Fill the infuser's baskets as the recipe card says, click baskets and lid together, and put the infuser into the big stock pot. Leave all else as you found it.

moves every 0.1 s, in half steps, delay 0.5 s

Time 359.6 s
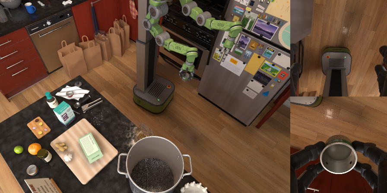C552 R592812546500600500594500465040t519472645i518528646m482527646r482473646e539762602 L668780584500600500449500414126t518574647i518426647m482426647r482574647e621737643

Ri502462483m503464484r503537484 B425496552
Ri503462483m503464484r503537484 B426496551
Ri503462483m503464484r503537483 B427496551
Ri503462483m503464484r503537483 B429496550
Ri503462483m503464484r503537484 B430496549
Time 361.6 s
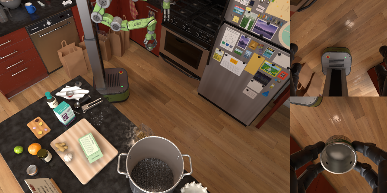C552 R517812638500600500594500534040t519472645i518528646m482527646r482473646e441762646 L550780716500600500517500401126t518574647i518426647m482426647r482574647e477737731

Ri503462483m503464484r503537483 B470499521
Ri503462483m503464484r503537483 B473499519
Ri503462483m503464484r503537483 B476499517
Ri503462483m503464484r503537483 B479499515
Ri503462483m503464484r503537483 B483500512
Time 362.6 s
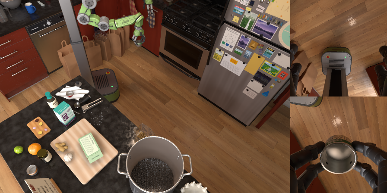C552 R492812650500600500587500549040t519472645i518528646m482527646r482473646e415762646 L512780733500600500533500406126t518574647i518426647m482426647r482574647e437737735

Ri503462483m503464484r503537483
Ri503462483m503464484r503537483
Ri503462483m503464484r503537483
Ri503462483m503464484r503537483
Ri503462483m503464484r503537483
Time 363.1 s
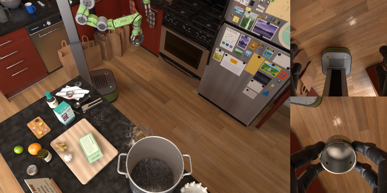C552 R489812651500600500586500550040t519472645i518528646m482527646r482473646e413762645 L509780734500600500534500406126t518574647i518426647m482426647r482574647e434737735

Ri503462483m503464484r503537483
Ri503462483m503464484r503537483
Ri503462483m503464484r503537483
Ri503462483m503464484r503537483
Ri503462483m503464484r503537483 B499499500
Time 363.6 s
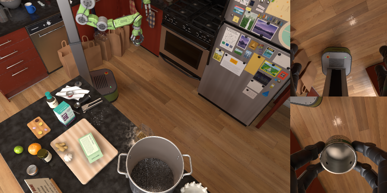C552 R489812651500600500586500550040t519472645i518528646m482527646r482473646e413762645 L509780734500600500534500406126t518574647i518426647m482426647r482574647e434737735

Ri503462483m503464484r503537483 B495498501
Ri503462483m503464484r503537483 B491497502
Ri503462483m503464484r503537483 B487496503
Ri503462483m503464484r503537483 B483494504
Ri503462483m503464484r503537483 B479493504
Ri503462483m504464484r503537483 B476492505
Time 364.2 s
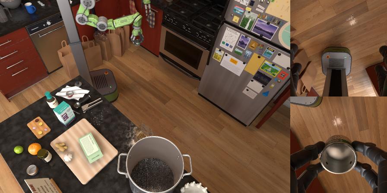C552 R489812651500600500586500550040t519472645i518528646m482527646r482473646e412762645 L509780734500600500534500406126t518574647i518426647m482426647r482574647e433737735

Ri503462483m504464484r504537483 B472490506
Ri503462483m504464484r504537483 B468488507
Ri504462483m504464484r504537483 B465487507
Ri504462483m504464484r504537483 B461487508
Ri504462483m504464484r504537483 B458486509
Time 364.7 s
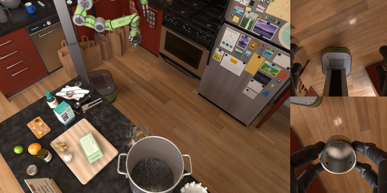C552 R482812646500600500586500551040t519472645i518528646m482527646r482473646e405762639 L501780730500600500535500406126t518574647i518426647m482426647r482574647e424737729

Ri504462483m504464484r504537483 B455484510
Ri504462483m504464484r504537483 B452482510
Ri504462483m504464484r504537483 B448482511
Ri504462483m504464484r504537483 B446481512
Ri504462483m504464484r504537483 B444480512
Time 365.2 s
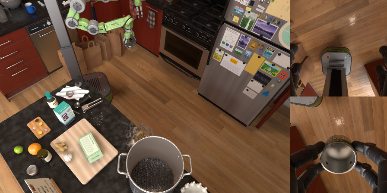C552 R468812637500600500584500554040t519472645i518528646m482527646r482473646e390762627 L484780721500600500538500408126t518574647i518426647m482426647r482574647e407737718

Ri504462483m504464484r504537483 B441479512
Ri504462483m504464484r504537483 B439478513
Ri504462483m504464484r504537483 B437477514
Ri504462483m504464484r504537483 B435477514
Ri504462483m504464484r504537483 B433476514
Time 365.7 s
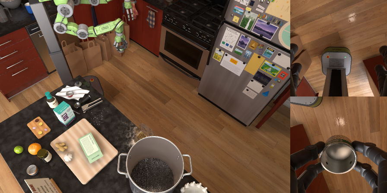C552 R448812623500600500582500557040t519472645i518528646m482527646r482473646e369762609 L460780708500600500542500409126t518574647i518426647m482426647r482574647e382737701

Ri504462483m504464484r504537483 B432476514
Ri504462483m504464484r504537483 B431475515
Ri504462483m504464484r504537483 B431475515
Ri504462483m504464484r504537483 B429474515
Rt498525491i504462483m504464484r504537483 B429475515
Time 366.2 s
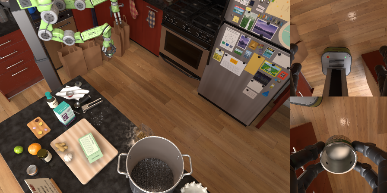C552 R423812604500600500579500561040t519472645i518528646m482527646r482473646e345762586 L431780689500600500546500411126t518574647i518426647m482426647r482574647e353737678

Ri504462483m504464484r504537483 B429474515
Ri504462483m504464484r504537483 B429474515
Rt499525491i504462483m504464484r504537483 B428474516
Ri504462483m504464484r504537483 B429475515
Ri504462483m504464484r504537483 B429475515
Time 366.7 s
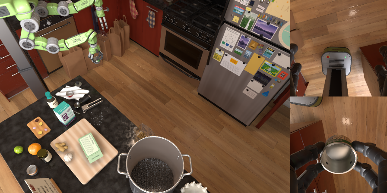C552 R397812582500600500575500566040t519472645i518528646m482527646r482473646e320762559 L400780667500600500551500414126t518574647i518426647m482426647r482574647e323737652

Ri504462483m504464484r504537483 B430475515
Ri504462483m504464484r504537483 B431475515
Ri504462483m504464484r504537483 B433476514
Ri504462483m504464484r504537483 B435477514
Ri504462483m504464484r504537483 B436477514
